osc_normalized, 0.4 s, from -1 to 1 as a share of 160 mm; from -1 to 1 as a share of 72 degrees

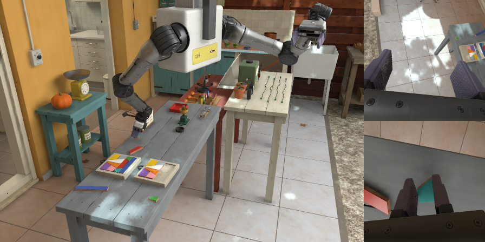R -378 -70 911, -30 -25 -92, -64 77 0, 26. L 517 105 1542, 1 -82 -57, -100 0 -1, 94. Base. Camera 946 -1261 1801, -57 71 -42, 78 62 -1

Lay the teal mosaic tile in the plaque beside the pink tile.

[0.355, -0.204, 0.152, 0.001, 0.003, -0.228, 0.99, 0.000, 0.000, 0.000, 0.000, 0.000, 0.000, -1.00, 0.000, 0.000, 0.000]
